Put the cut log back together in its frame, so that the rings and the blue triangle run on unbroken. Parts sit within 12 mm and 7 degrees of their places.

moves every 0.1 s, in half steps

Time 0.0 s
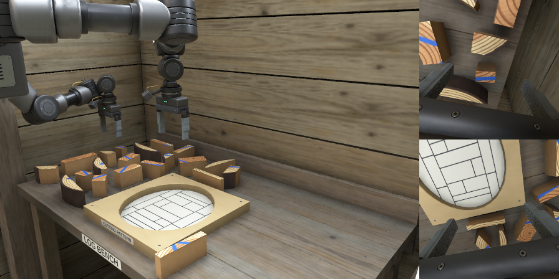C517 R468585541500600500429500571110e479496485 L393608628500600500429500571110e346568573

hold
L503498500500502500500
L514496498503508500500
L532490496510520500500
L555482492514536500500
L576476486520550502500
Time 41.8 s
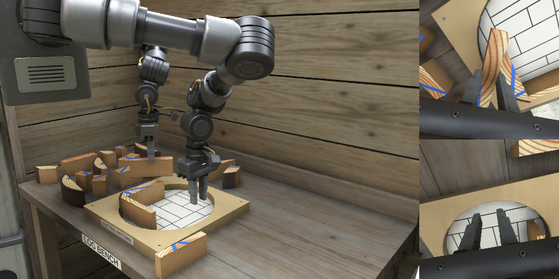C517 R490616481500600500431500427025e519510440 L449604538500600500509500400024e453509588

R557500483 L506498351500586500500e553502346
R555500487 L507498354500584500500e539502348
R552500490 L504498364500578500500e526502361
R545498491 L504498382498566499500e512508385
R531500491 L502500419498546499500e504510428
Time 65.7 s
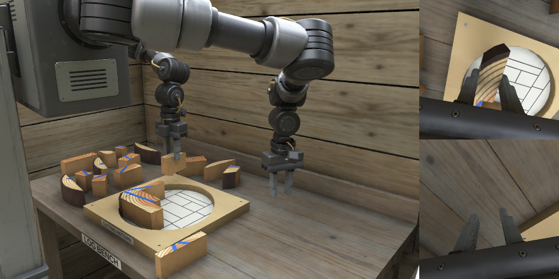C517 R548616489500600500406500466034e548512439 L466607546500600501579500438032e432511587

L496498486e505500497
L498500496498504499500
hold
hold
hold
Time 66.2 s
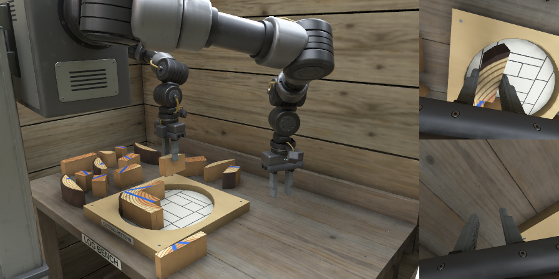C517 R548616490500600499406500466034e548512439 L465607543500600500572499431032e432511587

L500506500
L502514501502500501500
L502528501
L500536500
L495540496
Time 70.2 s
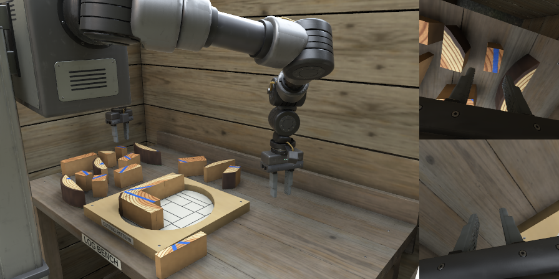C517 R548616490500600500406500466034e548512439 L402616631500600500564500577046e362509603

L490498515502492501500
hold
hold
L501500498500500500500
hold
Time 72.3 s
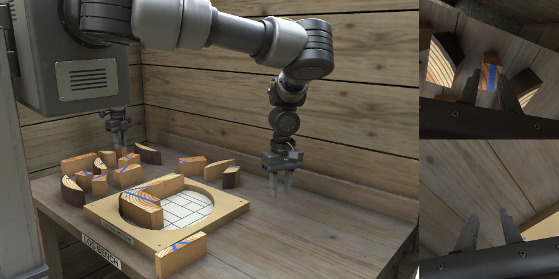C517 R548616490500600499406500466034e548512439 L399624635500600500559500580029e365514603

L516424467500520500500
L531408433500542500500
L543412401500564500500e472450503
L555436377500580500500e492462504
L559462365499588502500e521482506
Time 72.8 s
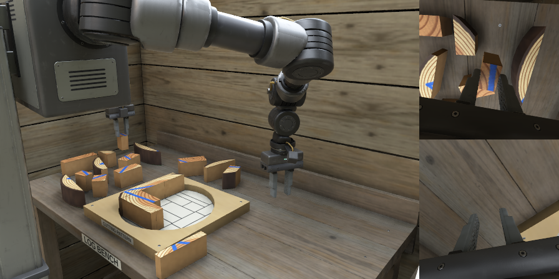C517 R548616489500600499406500466034e548512439 L407606618500600501585499553029e358504603

L563486361499590502500e542498508
L563496364497590500500e561510508
L563500361497590500500e581510508
L560500361497590500500
L560500361500590500500
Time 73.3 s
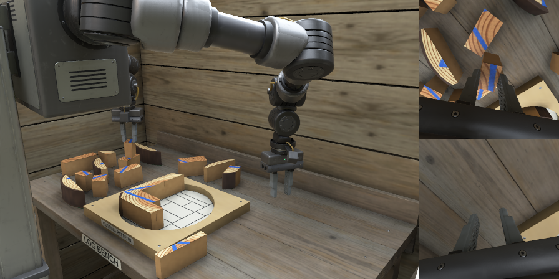C517 R548616490500600499406500466034e548512439 L422604586500600500598500482029e373505605

L563500361500590500500
L563500361500590500500
L562500362499588502500e654524467
L561500364499588502500e661520452
L562500362500590500500e676502434
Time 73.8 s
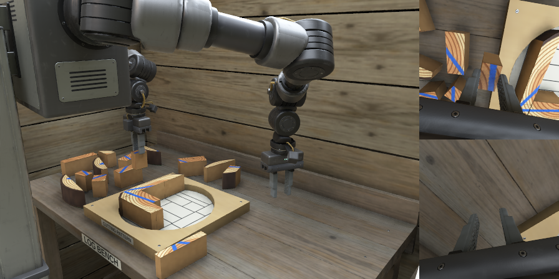C517 R548616490500600499406500466034e548512439 L437604554500600500561501420029e407511600

L562500362498590499500e673498413
L562498362500590500500
L561498360499590502500e654496382
L561498360500590500500e642490371
L562498362498590499500e622488364
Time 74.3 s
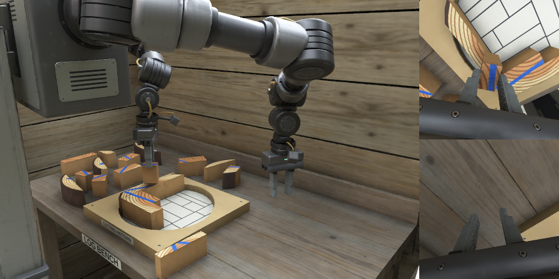C517 R549616489500600499406500466034e548512439 L452604521500600501490501400029e446510575

L561498364498588499500e598496368
L553500376498580499500e575500381
L545500393500568500500
L532500425500548500500
L518498458500528500500
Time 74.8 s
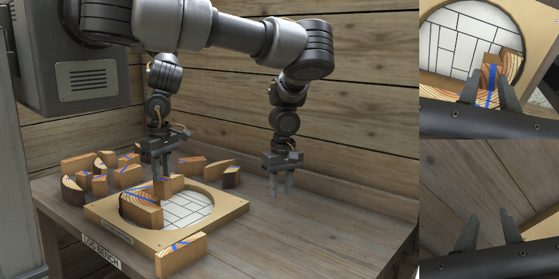C517 R549616489500600500406500466034e548512439 L464604494500600501435500424029e464509548

L507498485498512499500
L503500497
hold
hold
hold
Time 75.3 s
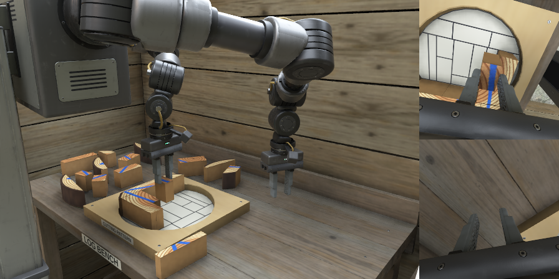C517 R548616490500600499406500466034e548512439 L465604492500600500431500428029e464509546

L497508500
L496520502
L497536503
L499546502
L497552500
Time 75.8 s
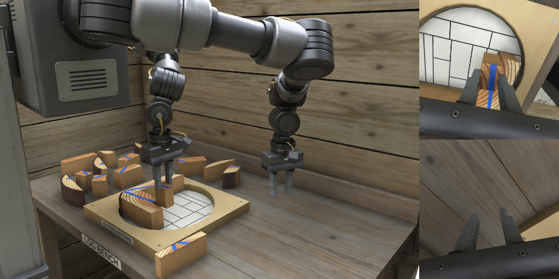C517 R548616489500600500406500466034e548512439 L465610492500600500431500427029e463514546

L494552501
L490548500
L487542500e485542503
L487530500e483542505
L492518501500500500510e484534507
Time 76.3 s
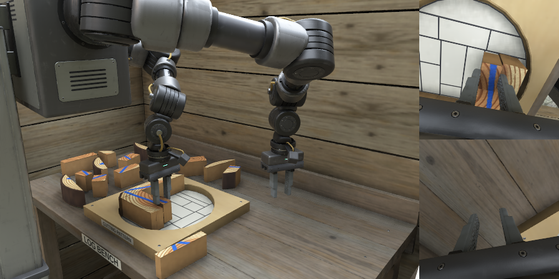C517 R549616489500600500406500466034e548512439 L463621492500600500431500427029e460524546

L497508500500500500505e491520505
hold
hold
hold
hold
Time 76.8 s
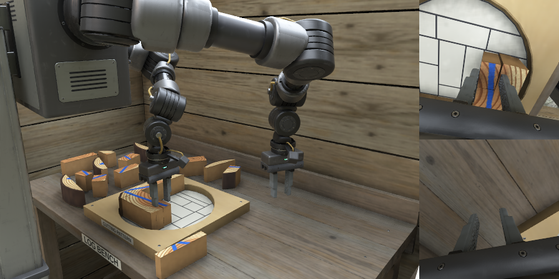C517 R549616489500600500406500466034e548512439 L462622492500600500431500427034e459527547

L499498502
L499488502
L498478506500496500500
L494468523500484500500
L487468551500468500516
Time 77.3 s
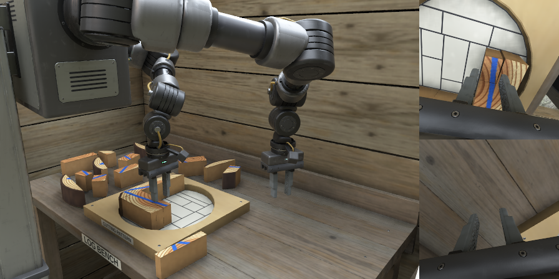C517 R549616489500600500406500466034e548512439 L462618495500600500436500423034e459524549

L477476589500446500500
L469490619500426500500
L464498638500414500500
L461502641499410502500
L462500644500410500500
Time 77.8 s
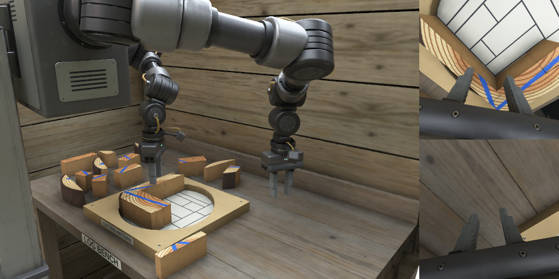C517 R548616490500600499406500466034e548512439 L454616524500600500493500400050e443521574

L462500644500410500500e380478608
L462500644500408500500
L463500645500408500500
L463500645500408500500
L463500645500410500500
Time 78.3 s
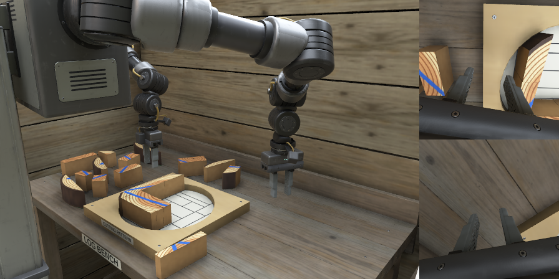C517 R548616489500600500406500466034e548512439 L445616558500600500563500423050e413516596

L462500644502410501500
L462500644502408501500e400476532
L463500645502408501500
L463500645500410500500
L464498643501410498500
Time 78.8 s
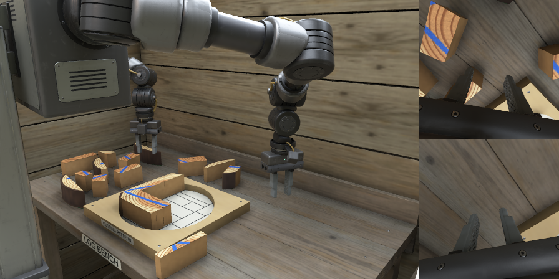C517 R548616489500600500406500466034e548512439 L436616592500600499599500487050e389512603

L462498644501410498500
L463500642500410500500
L464500640500412500500
L469500629502418501500
L471498613502428501500e513502500
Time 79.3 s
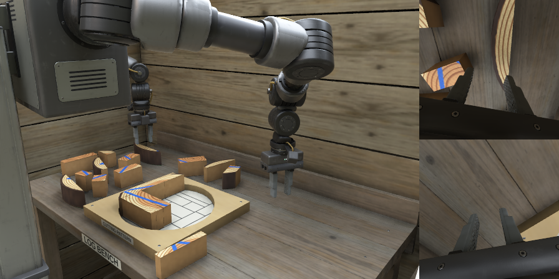C517 R548616489500600500406500466034e548512439 L427616624500600499583500555050e381512604

L480500576502450501500
L489498545503472500500
hold
hold
L500500500500500500500
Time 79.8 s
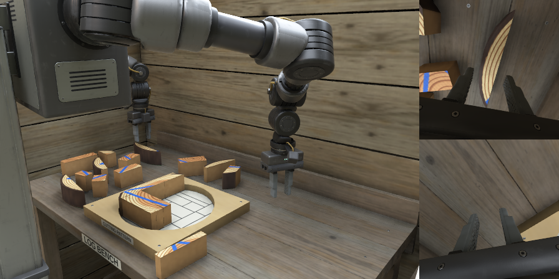C517 R548616489500600500406500466034e548512439 L425616632500600500572500569050e382512604

hold
hold
hold
L501502498
L500508497
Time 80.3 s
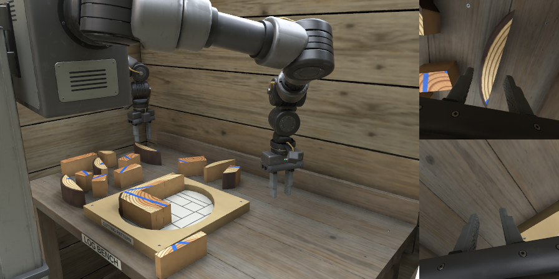C517 R548616489500600499406500466034e548512439 L425616633500600500572500570050e383512604

L498520499
L500532500
L500540500
L500540500
L500530500
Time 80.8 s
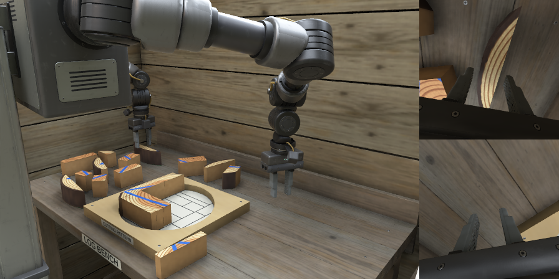C517 R548616490500600499406500466034e548512439 L425624633500600500572500570050e385517603

L500518500500500500478
hold
hold
hold
R500500500500500500514 L500498500
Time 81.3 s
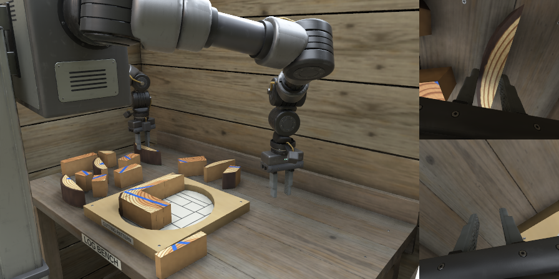C517 R548616489500600500406500466034e548512439 L425625633500600500572500569034e387519602

R500500500500498500500 L500492500
R500500503502494501500 L501480498
R501498506502486501500 L506450487500506500490
R502498510500478500500 L512424466500516500500
R504498514500470500500 L525406430500532500500
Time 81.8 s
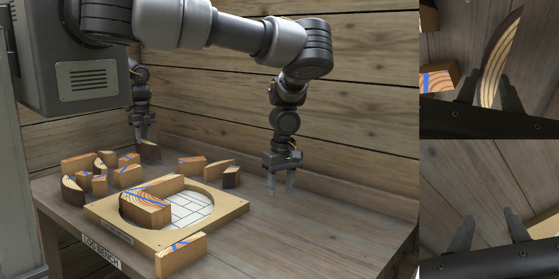C517 R549616491499600500409499459048e548512440 L426618630500600500575500567034e383514604

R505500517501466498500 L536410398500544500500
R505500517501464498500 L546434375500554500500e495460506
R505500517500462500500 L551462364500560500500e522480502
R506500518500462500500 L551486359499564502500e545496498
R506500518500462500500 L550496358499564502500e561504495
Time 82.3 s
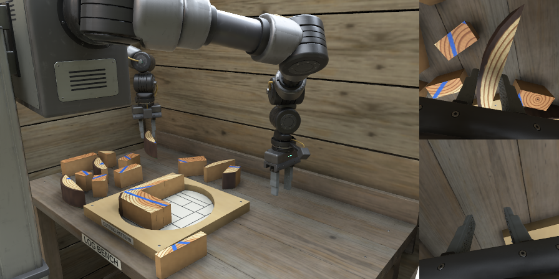C517 R550616495500600500427500432048e546510445 L438604599500600501597500524034e383506605

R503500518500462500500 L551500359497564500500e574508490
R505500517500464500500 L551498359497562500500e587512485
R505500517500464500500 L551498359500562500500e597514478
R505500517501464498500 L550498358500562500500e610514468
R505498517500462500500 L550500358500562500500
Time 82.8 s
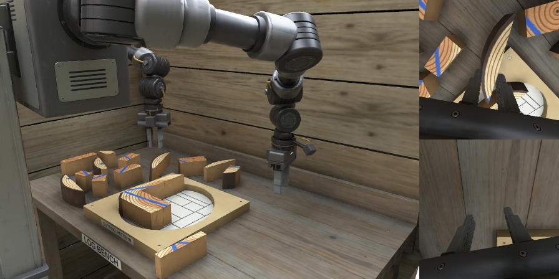C517 R551616499500600500451500413048e544509450 L450604566500600501596500473024e404509601

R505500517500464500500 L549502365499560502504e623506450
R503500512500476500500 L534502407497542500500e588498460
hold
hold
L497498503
